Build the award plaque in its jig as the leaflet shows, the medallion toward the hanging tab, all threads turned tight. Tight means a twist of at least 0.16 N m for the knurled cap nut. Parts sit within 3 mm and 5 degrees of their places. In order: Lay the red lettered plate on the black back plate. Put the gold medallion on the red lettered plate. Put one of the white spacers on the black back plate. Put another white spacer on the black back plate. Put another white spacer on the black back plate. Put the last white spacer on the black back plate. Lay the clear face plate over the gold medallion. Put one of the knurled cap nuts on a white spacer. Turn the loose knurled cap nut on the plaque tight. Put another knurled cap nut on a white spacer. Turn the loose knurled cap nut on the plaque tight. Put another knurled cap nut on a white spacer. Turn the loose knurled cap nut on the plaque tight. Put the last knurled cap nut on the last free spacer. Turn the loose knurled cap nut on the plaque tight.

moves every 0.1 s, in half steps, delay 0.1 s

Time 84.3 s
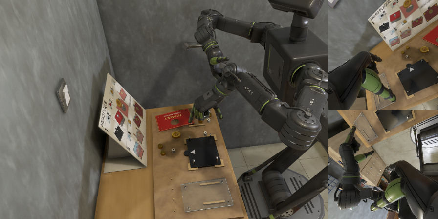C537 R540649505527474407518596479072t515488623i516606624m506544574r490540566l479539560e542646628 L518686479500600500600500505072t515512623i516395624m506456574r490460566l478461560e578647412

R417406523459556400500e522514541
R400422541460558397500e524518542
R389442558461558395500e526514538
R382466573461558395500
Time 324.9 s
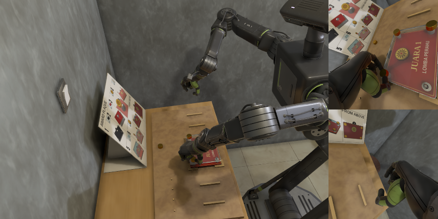C537 R510718571500600501432500573021t517522606i517572608m507543574r490541565l479539560e561643615 L503738475499600499571500430009t519470606i518437608m507455563r490457556l478458551e550638410

L506498502503478499500t500503500i500497500e506542468
L506496502501456498500t500506502i500496500e513572447
L507494498501428498500t499504500i499496500
L507494498502402501500t500503500
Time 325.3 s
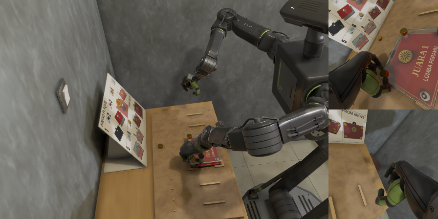C537 R510718570501600501432500573021t517522606i517572608m507543574r490541565l479539560e562644615 L503738475501600499590499456016t519475607i518433608m507455563r490457556l478458551e551650403

L506492502501388503500t499500499i499498500m500501504r500501502l500501501
L505496504500386500500i500499500m500502507r500502506l501502505e459526573
L506498502500386500500t499499500i500499500m500501509r500502504l500502504
L506498502500386500500t499500500r500503504l501502506
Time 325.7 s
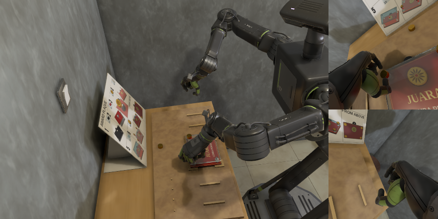C537 R510718571501600501432500573021t517522606i517572608m507543574r490541565l479539560e562644615 L504737475500600500592500538016t518475607i517431608m507457570r490459560l478460554e544657416

L506498502500386500500t499500500m500499504r500502503e468522591
L506498502498386499500r500501503l501501504
L505498504498386499500r500500502
L506502502498386499500m500500501r500500502e492530569
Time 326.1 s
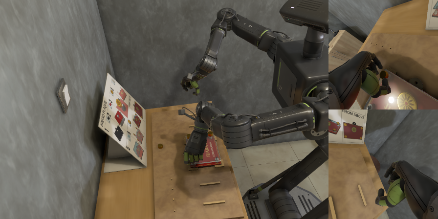C537 R510718571501600501432500573021t517522606i517572608m507543574r490541565l479539560e561643615 L504737475500600500532500595016t517475607i517431608m507456573r490461564l479461559e539664433

L504500501498386499500r500500502e495506566
L502498501500386500500e494500563
L501498503499388502500r500499501
L499492502499390502500
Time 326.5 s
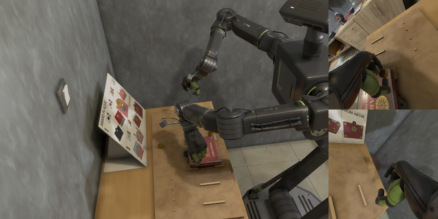C537 R510718571500600501432500573021t517522606i517572608m507543574r490541565l479539560e561643615 L504737476500600500448500586016t517475607i517431608m507456574r490461566l479461559e538666445

L501498498500388500500
L499500497502386501500
L499500496502388501500
L499498496500388500500
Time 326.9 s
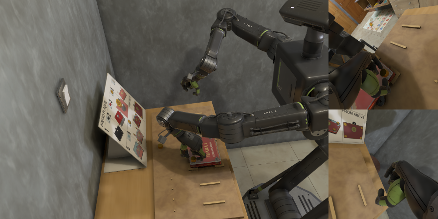C537 R510718571500600501432500573021t517522606i517572608m507543574r490541565l479539560e561643615 L504737477500600500401500517016t517475607i517431608m507456574r490460566l479461559e539672444

L499498496500388500500
L501498496500388500500
L502498494499388502500
L502500494499388502500
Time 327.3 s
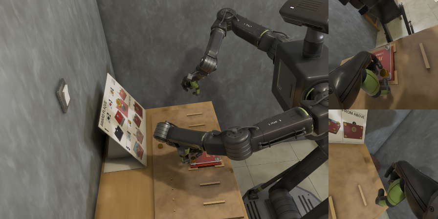C537 R510718571501600500432500573021t517522606i517572608m507543574r490541565l479539560e561643615 L503738476500600499422500437016t517475607i517431608m507456574r490460566l479461559e542675424

L501502496501386503500
L501502496501390503500
L503498497504426501500
L504498499504470501500
